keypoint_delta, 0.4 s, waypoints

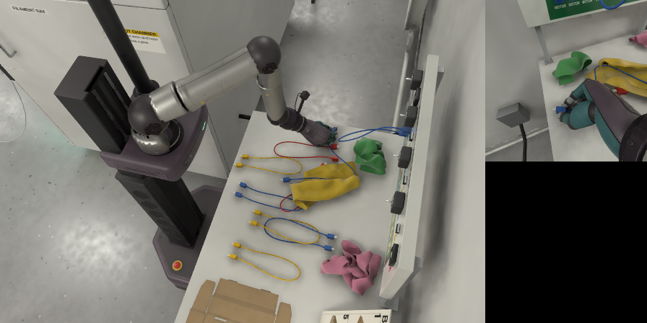R 151 1261 850, 57 71 41, 59 0 -81, 1, tips 15 33 124, 16 55 126, 6 43 72, -10 40 64, -21 39 58. Base. Camera 1276, -12 85 51, 99 14 0

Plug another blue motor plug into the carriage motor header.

R500500500503500496497500504t502524491i505476489m500500496r500500495l501500496 B500500500
